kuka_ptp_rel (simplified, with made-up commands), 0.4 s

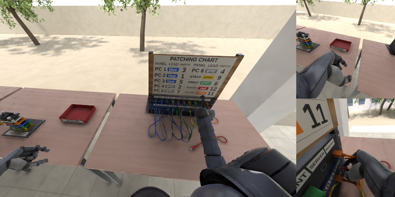R joints -2 18 27 102 -24 -74 109, 429 -615 884, 59 -31 -74, -46 -89 0, 2, tips 14 35 124, 15 60 126, 7 45 62, -10 43 56, -22 42 51. L joints -17 47 24 119 76 -63 27, 442 334 994, 9 -63 -77, -99 -14 0, 18, tips 15 -24 124, 15 -70 125, 6 -43 74, -10 -40 66, -22 -39 60. Torso joints 753. Base. Head -22 42. Camera 126 -31 1472, 69 -28 -67, -37 -93 0

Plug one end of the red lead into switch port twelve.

R: PTP_REL {A1 -0.46, A2 -0.19, A3 0.18, A4 0.56, A5 0.04, A6 -0.04, A7 -0.05}
R: GRIP(0.3)
R: SET_thumb({thumb_x -2.0, thumb_y -18.0, thumb_z 6.4})
R: SET_index({index_x -3.3, index_y 17.6, index_z 6.5})
R: SET_middle({middle_x 0.1, middle_y -0.5, middle_z 7.5})
R: SET_ring({ring_x 0.3, ring_y -0.6, ring_z 3.7})
R: SET_little({little_x 0.6, little_y -2.0, little_z 7.1})
L: PTP_REL {A1 0.15, A2 0.04, A3 -0.12, A4 -0.07, A5 -0.01, A6 0.02, A7 0.04}
L: GRIP(17.8)
